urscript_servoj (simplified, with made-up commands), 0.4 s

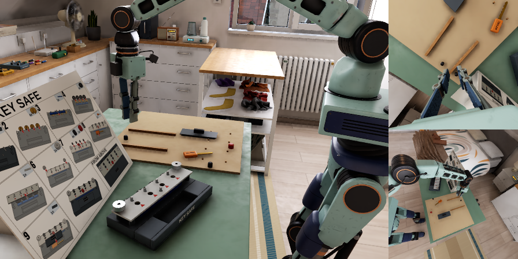R joints -23 59 -11 61 11 62 125, 645 198 114, 0 0 -100, -93 38 0, 25. Torso joints 438. Base. Camera 120 995 476, 33 -86 -40, -92 -38 5
servoj([-0.4088, 1.0249, -0.1957, 1.0578, 0.1887, 1.0772, 2.1753])
rq_move(208)
set_torso([0.438])
set_base([0.000, 0.000, 0.0000])

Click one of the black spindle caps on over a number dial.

servoj([-0.3563, 1.1864, -0.2205, 0.8591, 0.2223, 1.1104, 2.2661])
